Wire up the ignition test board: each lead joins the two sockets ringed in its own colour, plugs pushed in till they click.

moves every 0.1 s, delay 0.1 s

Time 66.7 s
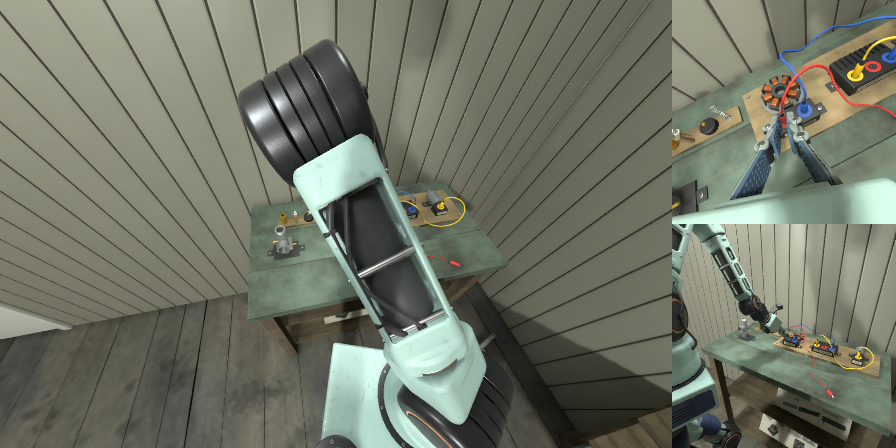C550 R521652380503571570600500496011e496523300

hold
R501511497
hold
R501509497
R501506497498500500500
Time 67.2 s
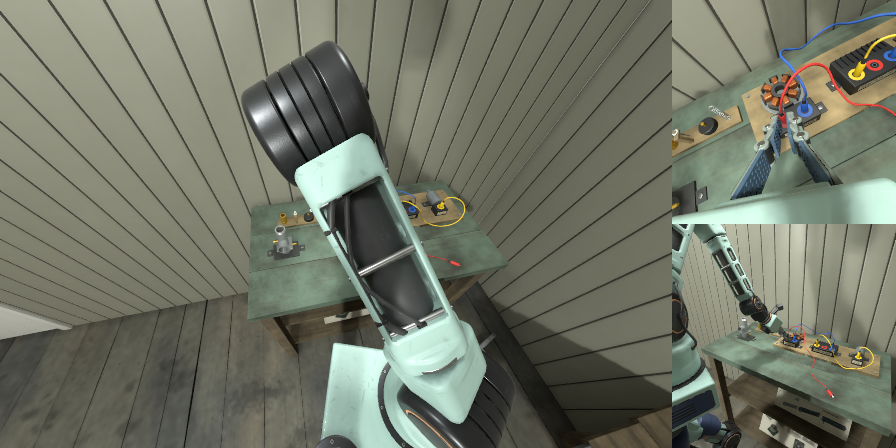C550 R521652380503572570600500496011e496523301

R501502498500500500500
R501500498
R501499499500500500500
hold
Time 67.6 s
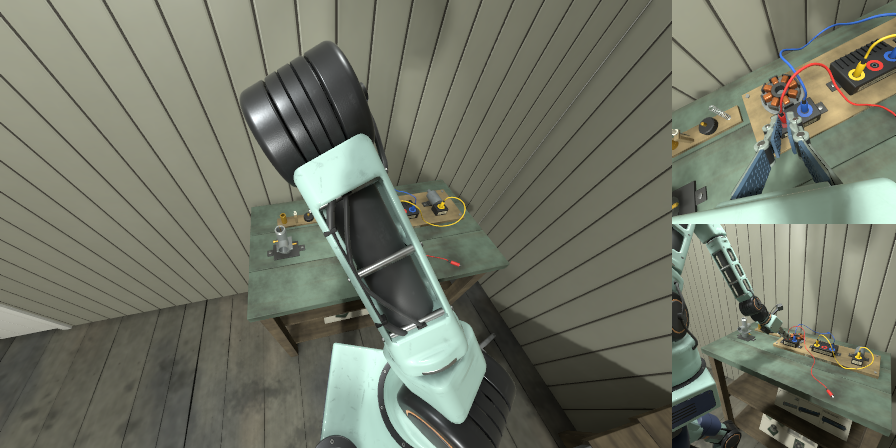C550 R521652380503571570600500496011e496523300

hold
R501499499500500499514
R501499497
R502493491
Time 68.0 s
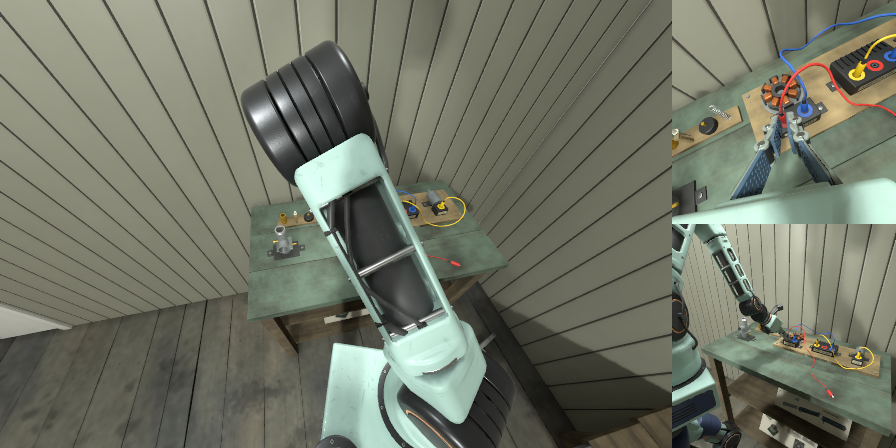C550 R522652379503571570600500496015e496523300

R505487486
R517488481496497497500
R529492479491494494500
R534499483484490491500
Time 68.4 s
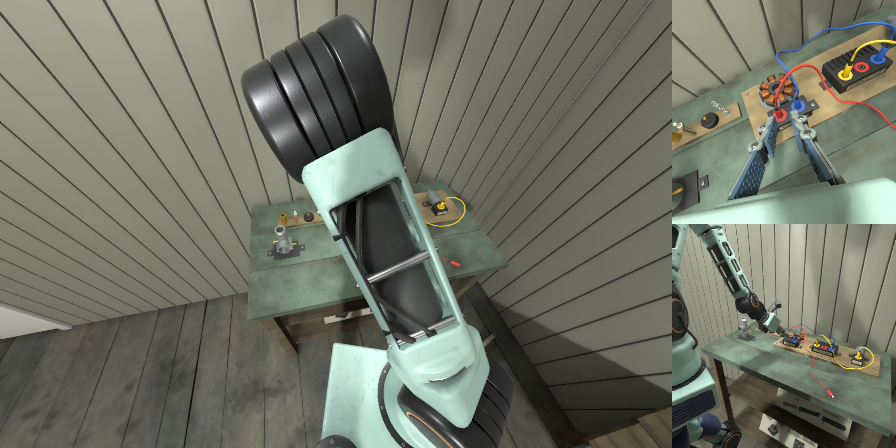C550 R525648374503573569600498498025e500518296

R534503487480487488500
R528503493484489489500
R521502496489492492500
R515503497490494494500
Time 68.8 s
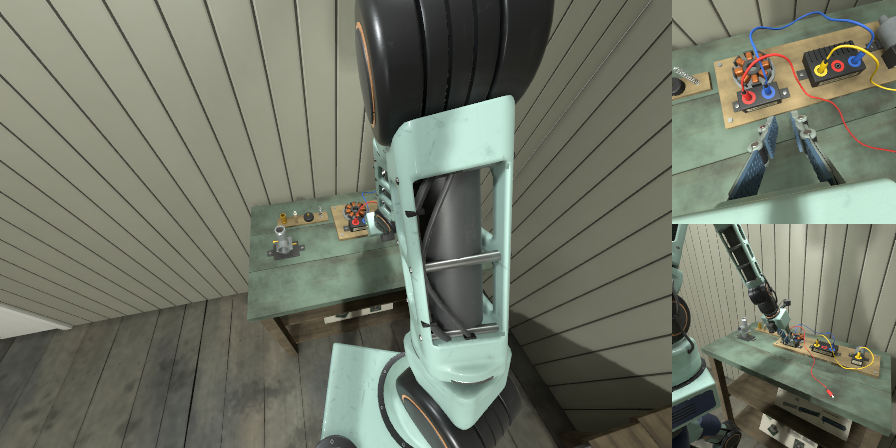C550 R539648368505586550597485516025e518510295

R514502498491494494500
R516502498491494494500
R517502497490493494500
R519502496489492493500
